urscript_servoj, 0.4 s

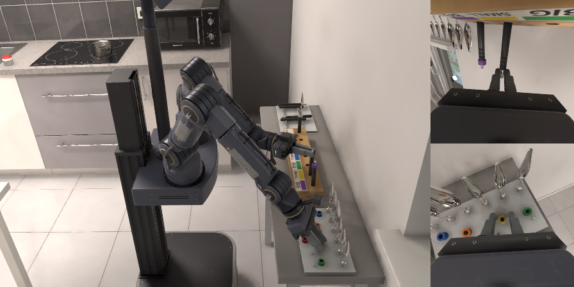R joints 40 26 2 98 -6 9 -20, 507 -531 27, 58 -20 -79, -34 -94 -1, 30. L joints -78 71 -41 103 25 -51 13, 518 -220 144, 87 -50 0, 50 87 0, 8. Torso joints 518. Base. Camera 288 -1411 916, -7 85 -52, 100 5 -5
servoj([0.6978, 0.4469, 0.0331, 1.7132, -0.0998, 0.1510, -0.3540]) # right
rq_move(185) # right
servoj([-1.3684, 1.2411, -0.7203, 1.7935, 0.4395, -0.8865, 0.2261]) # left
rq_move(235) # left
set_torso([0.518])
set_base([0.000, 0.000, 0.0000])

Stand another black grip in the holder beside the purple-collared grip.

servoj([0.6952, 0.4535, 0.0307, 1.7141, -0.1000, 0.1450, -0.3526]) # right
rq_move(222) # right
servoj([-1.3647, 1.2533, -0.7184, 1.7927, 0.4408, -0.8919, 0.2317]) # left
rq_move(196) # left
set_torso([0.519])
set_base([0.000, 0.000, 0.0001])
